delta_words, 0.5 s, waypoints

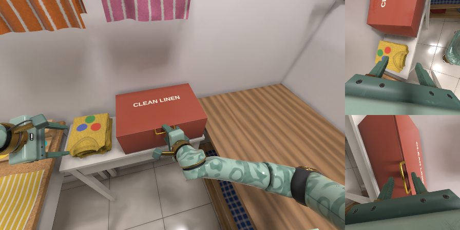R -26 492 336, -42 43 80, -12 -90 42, 47. L -344 395 242, 18 85 50, 24 45 -86, 72. Base. Head -6 49. Camera 640, 0 75 66, 100 0 0

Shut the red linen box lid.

R right 27 up 28 near 40 tipnear 2 ccw 1 open 62 L right 0 open 38 B500500500
